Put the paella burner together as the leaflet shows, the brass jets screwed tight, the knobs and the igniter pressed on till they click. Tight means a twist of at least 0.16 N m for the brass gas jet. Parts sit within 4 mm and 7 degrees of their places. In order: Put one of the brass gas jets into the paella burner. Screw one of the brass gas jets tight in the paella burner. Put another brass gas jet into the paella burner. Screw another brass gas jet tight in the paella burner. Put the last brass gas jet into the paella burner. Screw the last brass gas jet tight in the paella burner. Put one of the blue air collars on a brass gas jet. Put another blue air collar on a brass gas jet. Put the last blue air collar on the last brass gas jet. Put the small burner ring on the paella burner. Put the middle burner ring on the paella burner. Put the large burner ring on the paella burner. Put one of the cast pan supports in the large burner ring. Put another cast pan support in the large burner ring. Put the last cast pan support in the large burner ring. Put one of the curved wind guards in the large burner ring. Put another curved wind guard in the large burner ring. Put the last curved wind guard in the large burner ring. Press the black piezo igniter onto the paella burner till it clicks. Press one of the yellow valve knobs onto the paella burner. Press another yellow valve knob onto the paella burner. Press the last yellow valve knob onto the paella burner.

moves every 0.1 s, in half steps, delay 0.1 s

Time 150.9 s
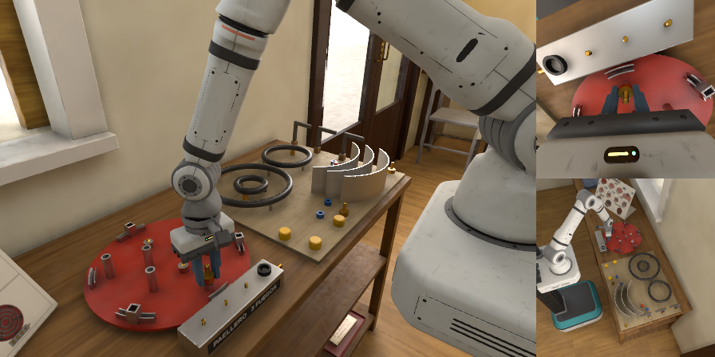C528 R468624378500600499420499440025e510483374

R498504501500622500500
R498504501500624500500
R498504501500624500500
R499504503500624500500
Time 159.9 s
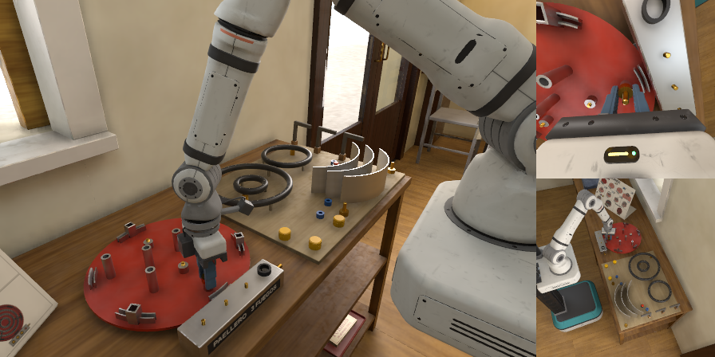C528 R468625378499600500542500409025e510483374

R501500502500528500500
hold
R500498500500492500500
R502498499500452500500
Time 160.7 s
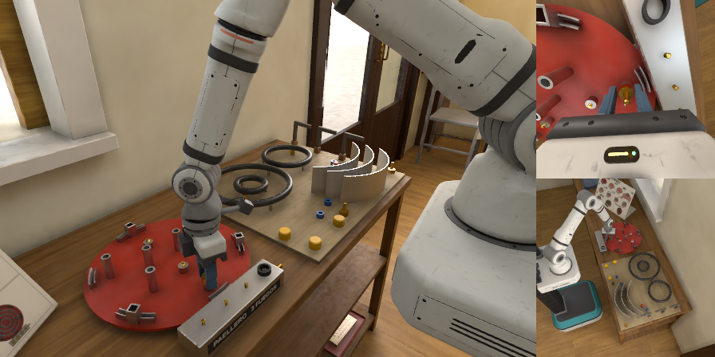C528 R468625378499600500559500420032e510484374

R500500500500384500500
R500500500500384500500
R500500500500384500500
R502500499500384500500
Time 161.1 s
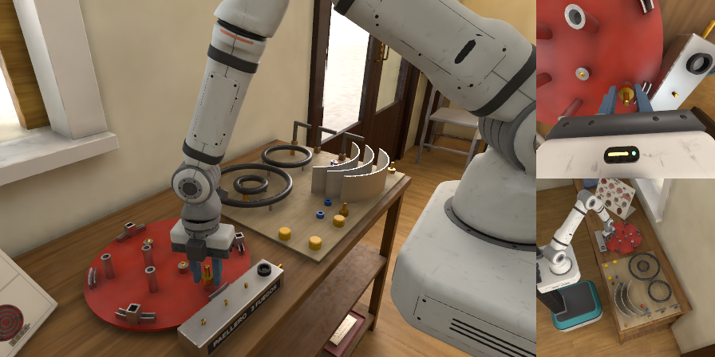C528 R468625378500600500599500490032e510484374

R502500499500384500500
R500498500500384500500
R500498500500384500500
R500500500500384500500
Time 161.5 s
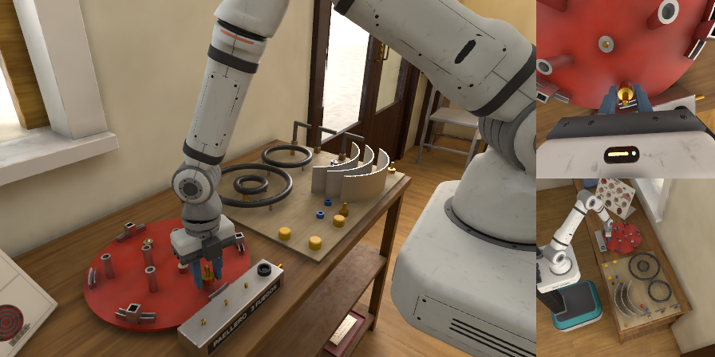C528 R468625378500600500575500567032e510484374

R500500500500384500500
R500500500500384500500
R500498500500384500500
R500500500500382500500
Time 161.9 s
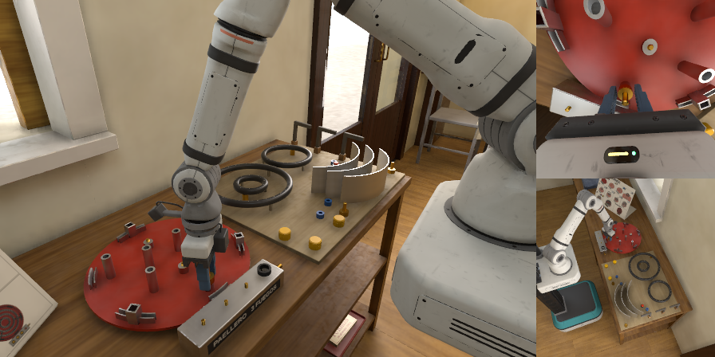C528 R468625378500600500501500600032e510484374

R500500500500382500500
R500500500500384500500
R500498500500384500500
R500498500500384500500
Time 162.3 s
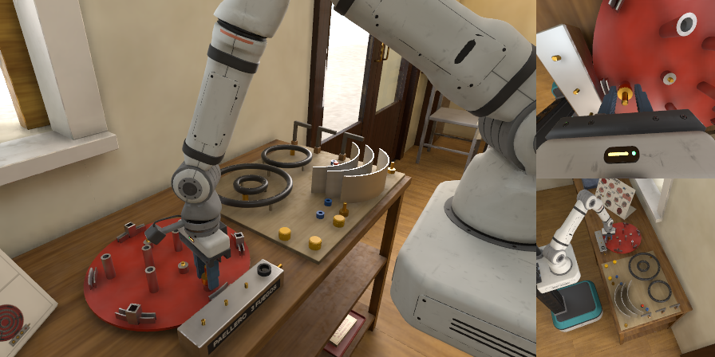C528 R468625378500600500426500568032e510484374

R500500500500384500500
R500500500500384500500
R500500500500384500500
R500500500498384501500
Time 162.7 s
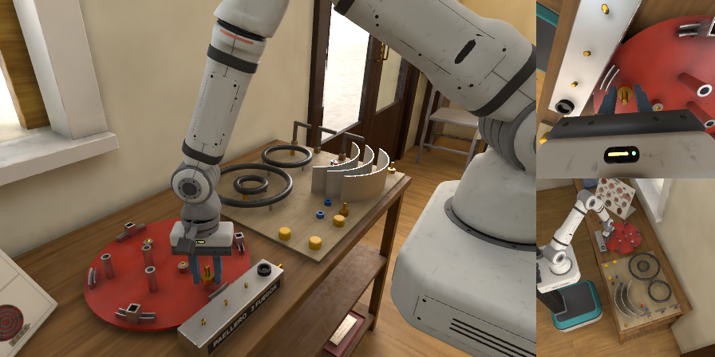C528 R468625378500600500400500491032e510484374

R502500499498384501500
R501500502501384502500
R500498500501392502468
R500498500500430500500
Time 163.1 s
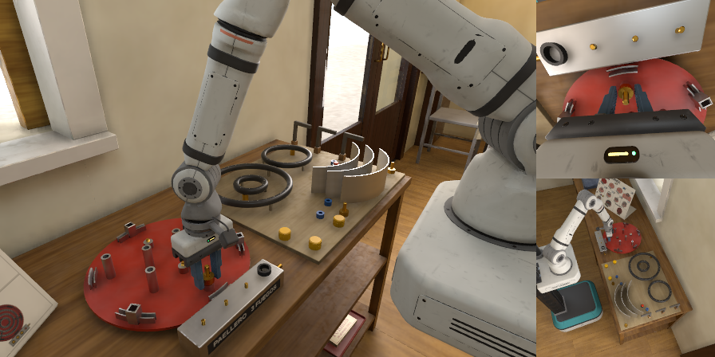C528 R468625378500600500439500420032e510484374

R500500500500472500500
hold
hold
hold
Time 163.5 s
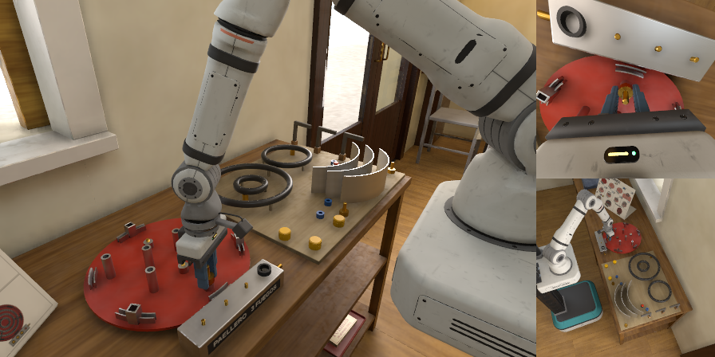C528 R468625378499600500467500406024e510483374

R501500502500546500500
R501500502500594500500
R501500502500616500500
R500500500500616500500
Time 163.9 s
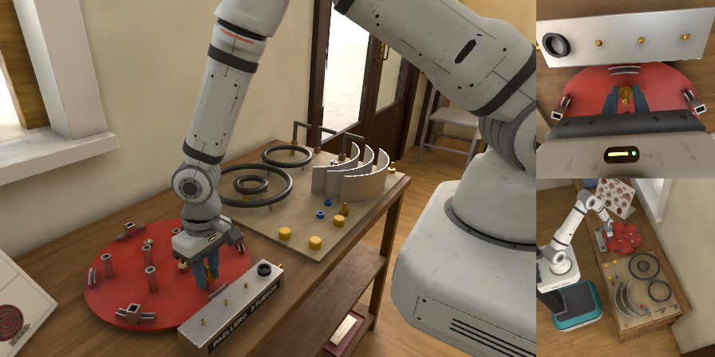C528 R468625378499600500432500427024e510483374

R500500500500616500500
R500500500500618500500
R500500500500618500500
R500500500500616500500
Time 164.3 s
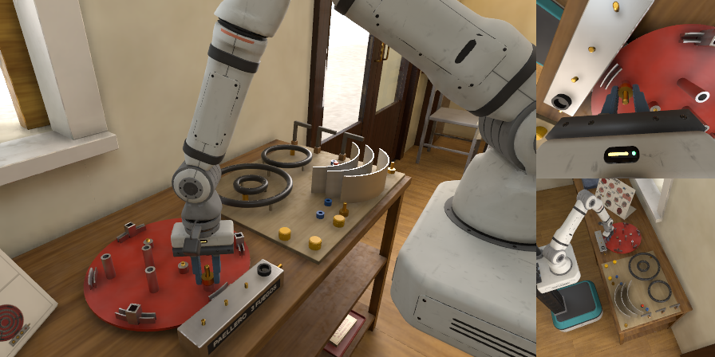C528 R468625378500600500400500502024e510483374

R500500500500616500500
R498500501500616500500
R498500501500616500500
R498500501500616500500
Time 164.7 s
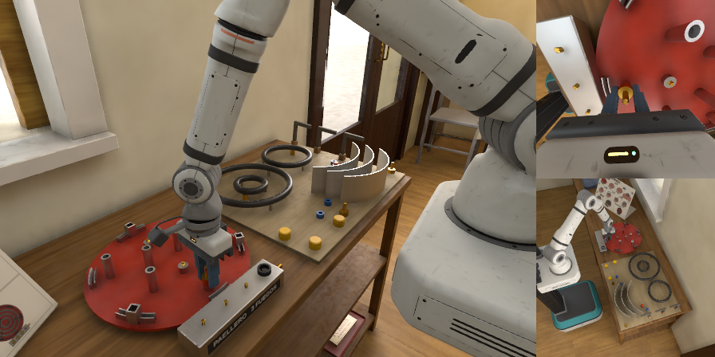C528 R469625378500600500434500575024e510483374

R498500501500616500500
R498500501500618500500
R496502502500618500500
R496502502500616500500
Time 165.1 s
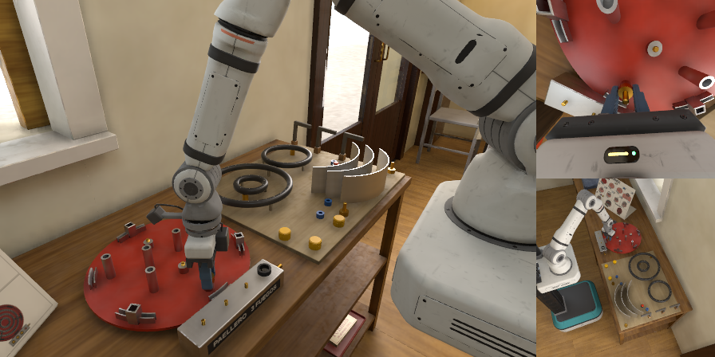C528 R469625378500600500512500599024e510483374

R496502502500616500500
R497502504500616500500
R497502504500616500500
R497502504500616500500
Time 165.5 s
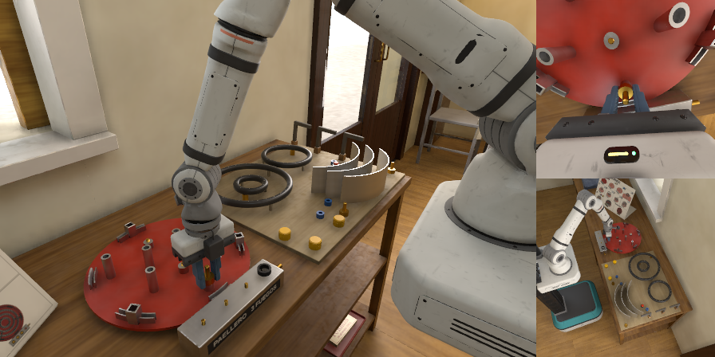C528 R469625378500600499581500559024e510484374

R497502504502618499500
R499502503502618499500
R500502504502616499500
R500502504500616500500
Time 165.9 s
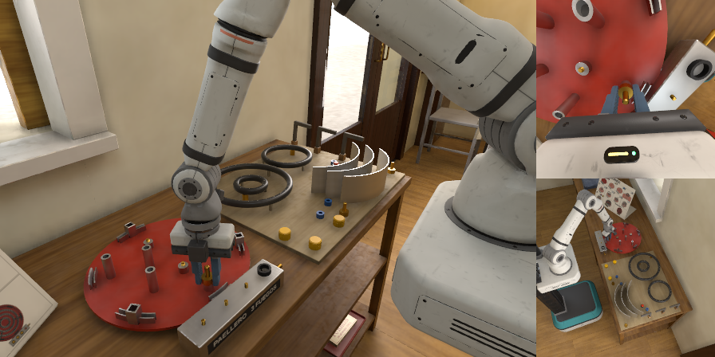C528 R468625378500600500598500479024e510484374

R500502504500616500500
R500502504502616499500
R502502504502616499500
R502502504500610500515
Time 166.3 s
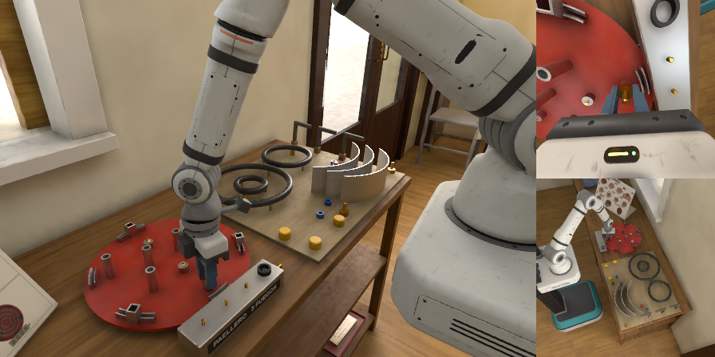C528 R468625378500600500551500414024e510484374

R501502502500572500508
hold
R501500502
R501498502500492500500
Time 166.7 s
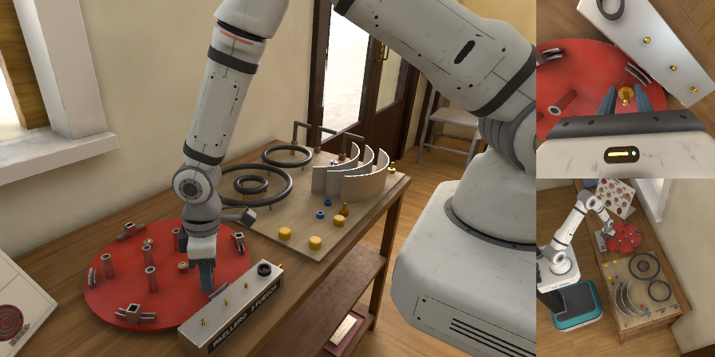C528 R468626378499600500511500401032e509484374

R500498500500454500500
R500500500500412500500
R500500500500388500500
R502500499500384500500
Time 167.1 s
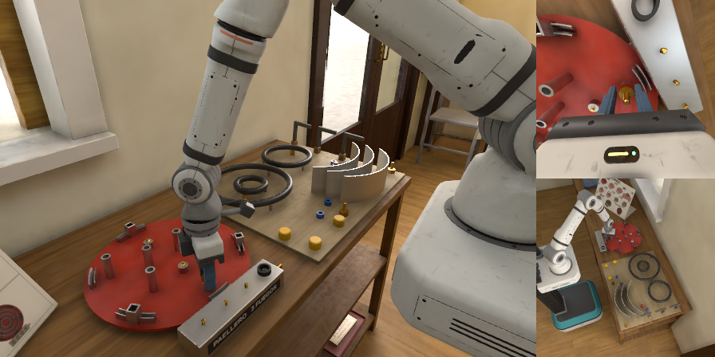C528 R468626378499600500550500413032e509484374

R500500500500384500500
R500500500500384500500
R500500500500384500500
R500498500500384500500
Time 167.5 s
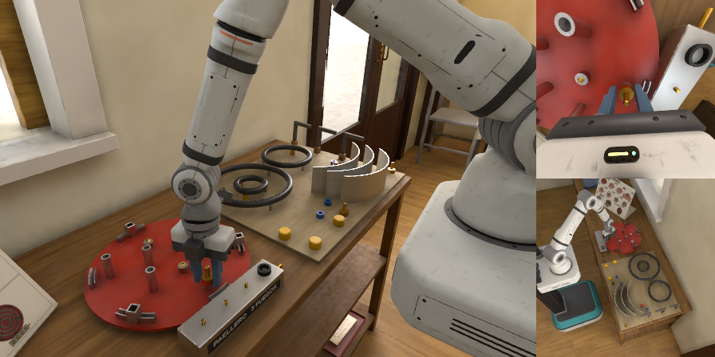C528 R468626378500600500598500479032e509484374

R500498500500384500500
R500500500500384500500
R500500500500382500500
R500500500498382501500
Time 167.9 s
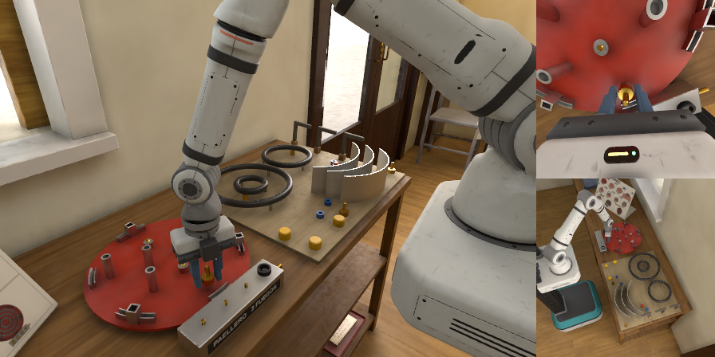C528 R468626378500600500582500558032e509484374

R500500500498384501500
R502500499500384500500
R502500499500384500500
R500498500500384500500
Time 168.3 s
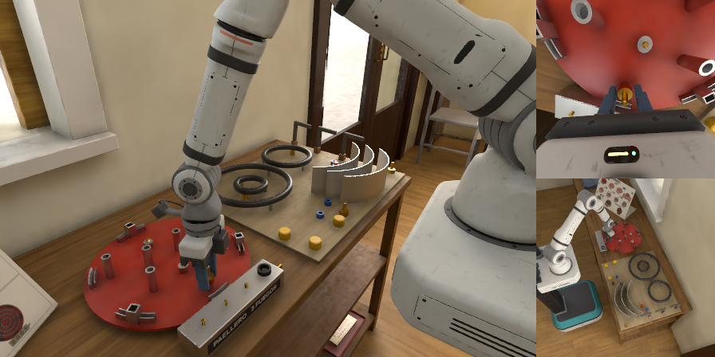C528 R468626378500600500512500599032e509484374

R500498500501384502500
R500500500501384502500
R500500500500384500500
R500500500500384500500
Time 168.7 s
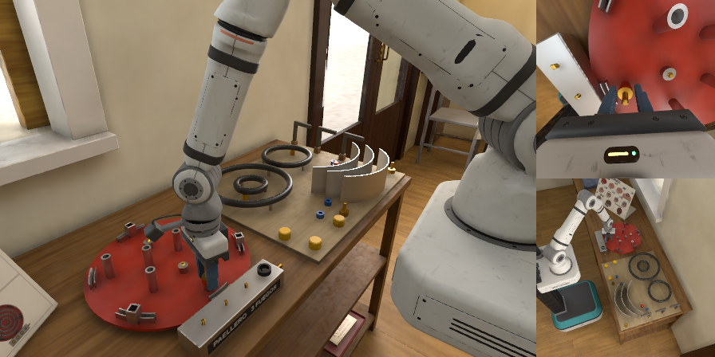C528 R468626378499600500435500576032e510484374

R500500500500384500500
R500500500500384500500
R500500500500384500500
R500500500501384502500
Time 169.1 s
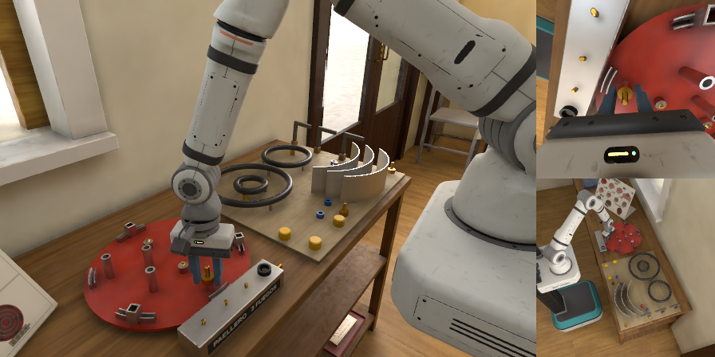C528 R468626378500600500400500503032e509484374

R500498500501384502500
R500498500500384500500
R500500500500384500500
R500500500500390500468
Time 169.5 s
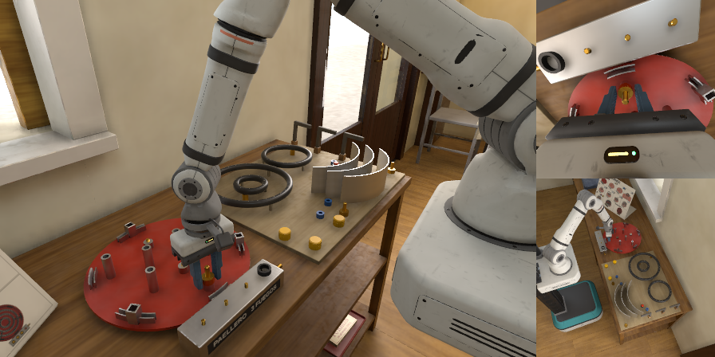C528 R468626378500600500431500428032e509484374

R502500499500430500500
R500500500500472500500
R500500500
hold
